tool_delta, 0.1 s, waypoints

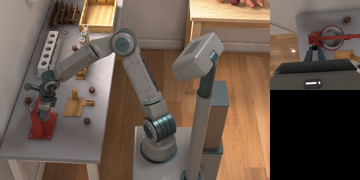R -428 1432 1236, -30 95 2, 5 0 100, 17. Base. Camera 1598, -1 72 69, 100 1 0

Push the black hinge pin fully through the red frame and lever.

R509500503500502501484 B500500500
